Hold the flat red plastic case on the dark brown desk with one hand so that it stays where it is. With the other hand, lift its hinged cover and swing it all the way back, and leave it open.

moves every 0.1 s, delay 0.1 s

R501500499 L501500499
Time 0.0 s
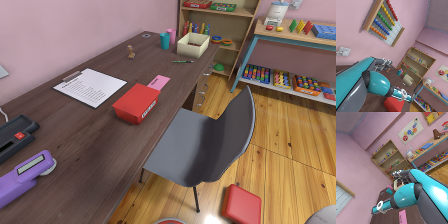C548 R522484314437493577577505563063t510492581i514569582m503570583r492570580l481569568e572515279 L417519276582498558558514419063t510508581i514431582m503430583r492430580l481431568e422570233

R500505501499497499500 L502504502499500501500
R499514505498493497500 L504511508498500503500
R499524510496489495500 L507520516497501505500
R499533514495485494500 L509527522495501506500
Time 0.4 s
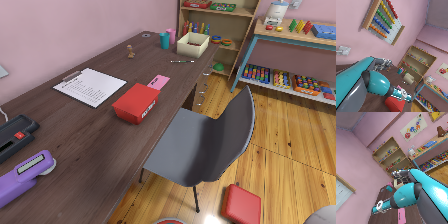C548 R522489316432496573573504568063t510492581i514569582m503570583r492570580l481569568e574518279 L418522278582501558557514419063t510508581i514431582m503430583r492430580l481431568e423571233

R499539515494483493500 L510531525494501507500
R499541514494484492500 L509532526494501508500
R499541512495485492500 L508532526495502508500
R499541511495485493500 L508532526495502508500
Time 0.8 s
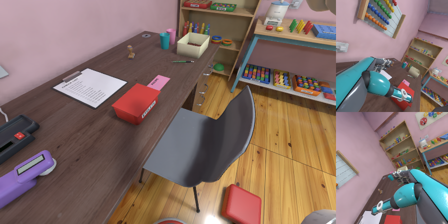C548 R520505322417510555556503583063t510492581i514569582m503570583r492570580l481569568e581528274 L422535289582514555554513417063t510508581i514431582m503430583r492430580l481431568e427575234

R499541510495485493500 L507532527494501507500
R498541510495486492500 L507532527494501507500
R498541509496487492500 L507532527494502508500
R498541508496488492500 L507532527494502508500
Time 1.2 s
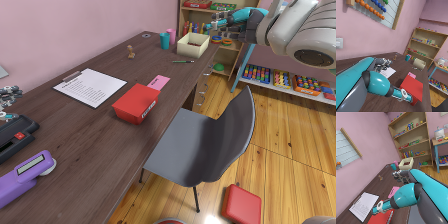C548 R519524326409523536538504593063t510492581i514569582m503570583r492570580l481569568e585533268 L425550301581527552551511414063t510508581i514431582m503430583r492430580l481431568e430578236

R498542507496489492500 L507531527494501508500
R497542507497489492500 L508531527494501507500
R495542506497489492500 L508531527494502507500
R494542504498490492500 L508531526494502508500
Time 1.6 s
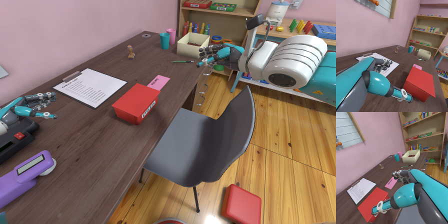C548 R518542329408534519522506597063t510492581i514569582m503570583r492570580l481569568e585536268 L428564313579541546547509412063t510508581i514431582m503430583r492430580l481431568e433578240

R494542503499491492500 L509531526494502508500
R493542503499491493500 L510531526494502507500
R490542502499492493500 L511531526493502507500
R488541501500492493500e488506518 L512531525493502507500
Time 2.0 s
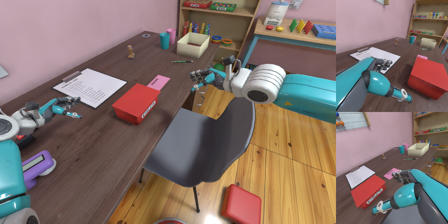C548 R516560331411544506509506599063t510492581i514569582m503570583r492570580l481569568e583538272 L432578325575553539543505410063t510508581i514431582m503430583r492430580l481431568e435576247

R486538499500493493500 L513530523494501507500
R485534498501494494500 L514527520495501507500
R486527498501495496500 L512521515495501506500
R488519497501497497500 L510515510496501504500
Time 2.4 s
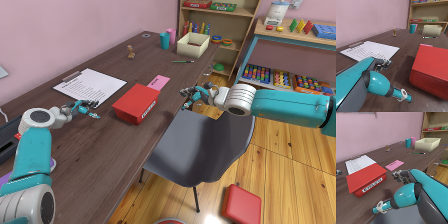C548 R510576331415552497500505600063t510492581i514569582m503570583r492570580l481569568e578542278 L437591334570563532541502409063t510508581i514431582m503430583r492430580l481431568e439571256

R491511497501498498500 L507509505498501502500
hold
hold
hold
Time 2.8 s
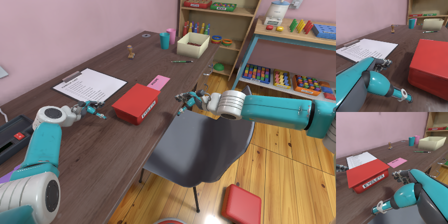C548 R507581331416554495497504600063t510492581i514569582m503570583r492570580l481569568e576545280 L439594337569566530540500408063t510508581i514431582m503430583r492430580l481431568e441567260

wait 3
R498499497 L501498496
hold
R499499497 L500498496
hold
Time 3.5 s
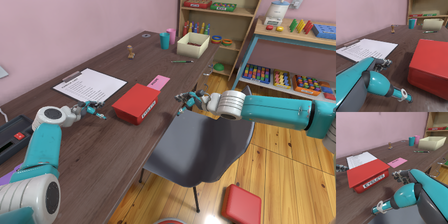C548 R507580330416554495497504600063t510492581i514569582m503570583r492570580l481569568e576545280 L439594337569566530540500408063t510508581i514431582m503430583r492430580l481431568e441568260

hold
R494506498500501499500 L511504502t500498501i500502501m500502500r500502500l500502501
R487513498 L520509506t500495501i500505501m500505500r500505500l500504502
R481519499 L523511506m500505500r500505500l500503502
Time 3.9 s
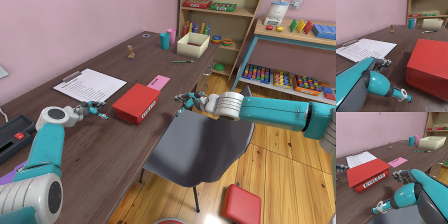C548 R506582330416555496498504600063t510492581i514569582m503570583r492570580l481569568e575547280 L442596338569566530540500408063t510507582i514432582m503431583r492431580l482433568e442568260

R476522499 L521509505t500495500i500505500m500505500r500505500
R473522500e477529507 L516507503t500496500i500504500m500505500r500505500l500501501
R473520501e475530505 L511504501t500496500m500505500r500505500l500503502
R474517502e474525505 Lt500495500i500504500m500505500r500505500l500504502
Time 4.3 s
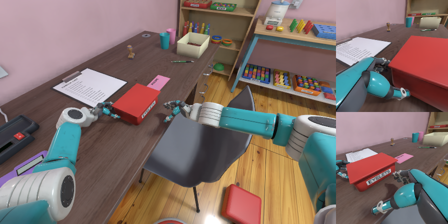C548 R496591331416555496498505600063t510492581i514569582m503570583r492570580l481569568e568557283 L450600341569566530540500408052t510500582i514438583m503438583r492438580l481435570e447568263

R475513504 L502499497m500505500r500505500
R478509505 Lt500496500i500503500m500505500r500505500l500503501
R481505505 Lt500501500i500503500m500505500r500505500l501504501
R487502503 Li500504500m500505500r500505500l500506501
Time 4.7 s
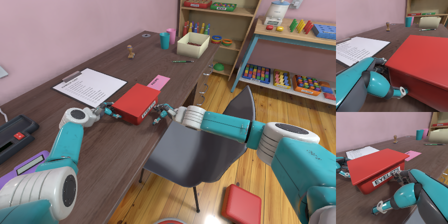C548 R487596333416555496498505600063t510492581i514569582m503570583r492570580l481569568e558564285 L451600341569566530540500408045t510497582i514441583m503443583r492443580l481439571e448567263

R492500502 Li500499500m500505500r500505500l500506500
R496497501 Lm500505500r500505500
R498495499 Lm500505500r500505500l500504500
R499493498 Lm500501500r500503500
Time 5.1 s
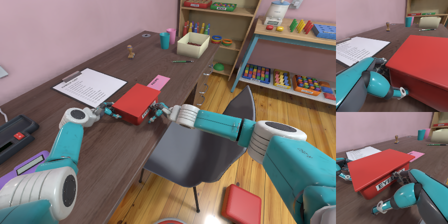C548 R483596335416555496498504600063t510492581i514569582m503570583r492570580l481569568e554565286 L451600341569566530540500408043t510498582i514441583m503449583r492450580l482447572e448567263

R500491498 Lt500498500r500499500
R500488498501500500500 Li500501500
R499487498 Lr500499500
R497485499501501499500
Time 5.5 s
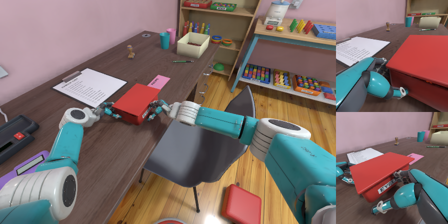C548 R483593335417555497498504600063t510492581i514569582m503570583r492570580l481569568e555564287 L451600341569566530540500408042t510498582i514441583m503450583r492450580l482449572e448568263

R496483500501501499500 L500498497t500498500l500501500
R494480501502501499500 Lm500501500
R493478502502501499500
R490477503502501498500 Li500501500r500501500
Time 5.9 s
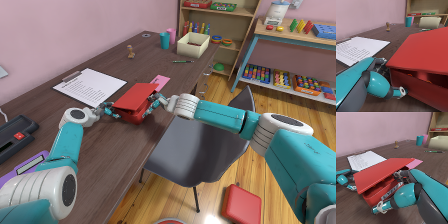C548 R481585336417556499500502600063t510492581i514569582m503570583r492570580l481569568e555561288 L450600341569566530540500408041t510497582i514442583m503450583r492451580l482450572e448567263

R487477504502501498500
R485478505503501498500 Lt500498500
R483479506503502498500 Lm500502500l500501500
R481481508502502498500
